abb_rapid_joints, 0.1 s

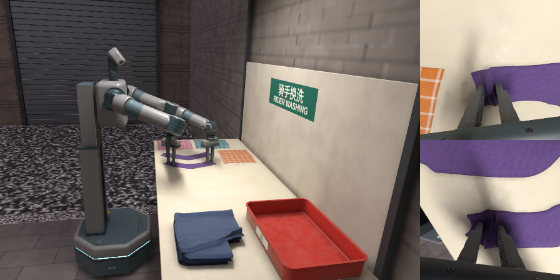R joints 75 35 -107 126 -116 77 41, 425 -135 14, 0 0 -100, 82 -57 0, 31. L joints 73 -21 -92 23 -100 77 -22, 702 -152 14, 1 0 -100, -92 -38 -1, 25. Torso joints 752. Base. Camera 281 -2088 775, 20 94 -29, 98 -20 4
T_ROB_R: MoveAbsJ [75.2,34.9,-107.2,125.7,-115.5,77.3,40.5], vmax, fine, tool0;
T_ROB_R: g_MoveTo 30.9;
T_ROB_L: MoveAbsJ [73.4,-20.6,-91.9,23.1,-100.3,77.0,-22.5], vmax, fine, tool0;
T_ROB_L: g_MoveTo 24.8;
Set_torso [752.0];
Set_base [0.0,0.0,0.0];

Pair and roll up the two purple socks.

T_ROB_R: MoveAbsJ [75.2,35.2,-107.4,124.9,-115.4,77.1,39.6], vmax, fine, tool0;
T_ROB_R: g_MoveTo 24.0;
T_ROB_L: MoveAbsJ [73.2,-19.9,-92.0,25.0,-100.4,77.1,-21.3], vmax, fine, tool0;
T_ROB_L: g_MoveTo 19.9;
